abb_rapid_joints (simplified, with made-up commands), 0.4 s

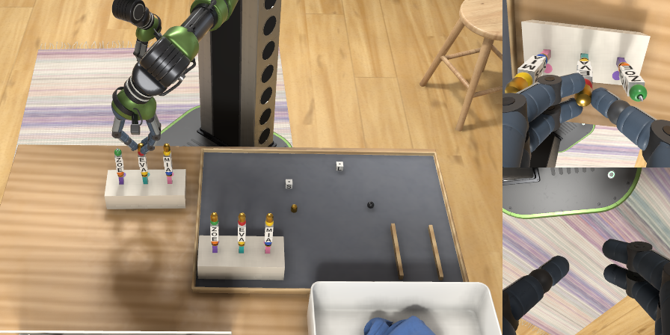R joints -20 -12 37 14 -63 10, 73 -199 641, 0 -1 -100, 100 0 0, 27, tips 0 -23 145, 12 22 147, -12 22 147. L joints 17 18 77 37 -79 112, 603 318 988, 0 0 -100, 66 -75 0, 4, tips 0 12 145, 12 -10 146, -12 -10 146. Torso joints 819. Base. Camera 1330 1181 2102, -54 -42 -73, -63 78 2
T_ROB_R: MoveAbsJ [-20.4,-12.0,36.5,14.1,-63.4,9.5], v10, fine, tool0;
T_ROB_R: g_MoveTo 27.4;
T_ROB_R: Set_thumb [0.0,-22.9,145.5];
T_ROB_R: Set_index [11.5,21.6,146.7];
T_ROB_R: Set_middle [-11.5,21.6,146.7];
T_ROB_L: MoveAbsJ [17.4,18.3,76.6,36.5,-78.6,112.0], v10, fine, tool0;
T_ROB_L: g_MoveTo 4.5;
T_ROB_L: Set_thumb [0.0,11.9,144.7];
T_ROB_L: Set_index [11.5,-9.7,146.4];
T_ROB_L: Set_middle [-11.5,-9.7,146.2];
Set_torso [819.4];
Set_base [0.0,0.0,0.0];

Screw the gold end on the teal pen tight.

T_ROB_R: MoveAbsJ [-20.4,-12.0,36.6,14.1,-63.4,9.5], v10, fine, tool0;
T_ROB_R: g_MoveTo 27.2;
T_ROB_R: Set_thumb [0.0,-23.1,145.6];
T_ROB_R: Set_index [11.5,21.2,147.1];
T_ROB_R: Set_middle [-11.5,21.2,147.1];
T_ROB_L: MoveAbsJ [17.6,27.9,61.8,37.9,-103.8,72.8], v150, fine, tool0;
T_ROB_L: g_MoveTo 0.0;
T_ROB_L: Set_thumb [0.0,6.4,142.6];
T_ROB_L: Set_index [11.5,-4.7,144.4];
T_ROB_L: Set_middle [-11.5,-4.7,144.2];
Set_base [0.1,0.1,0.0];
